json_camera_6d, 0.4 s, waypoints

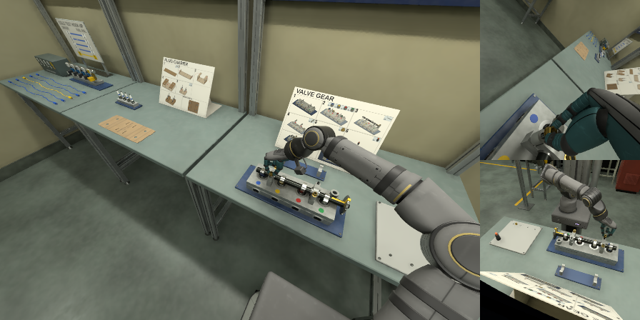R 114 42 628, 0 71 71, -85 -37 38, 2, tips 13 29 104, 13 49 105, 6 38 53. Base. Camera 596, 0 -70 -71
{"arm": {"position": [0.114, 0.042, 0.628], "rotation": [-0.532, 0.600, -0.598, -0.847, -0.375, 0.378], "gripper": 0.002, "thumb": [0.013, 0.029, 0.104], "index": [0.013, 0.049, 0.105], "middle": [0.006, 0.038, 0.053]}, "base": [0.000, 0.000, 0.000]}

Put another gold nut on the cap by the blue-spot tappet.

{"arm": {"position": [0.114, 0.047, 0.633], "rotation": [-0.532, 0.600, -0.598, -0.847, -0.375, 0.378], "gripper": 0.000, "thumb": [0.014, 0.039, 0.101], "index": [0.015, 0.039, 0.102], "middle": [0.006, 0.038, 0.053]}, "base": [0.000, 0.000, 0.000]}
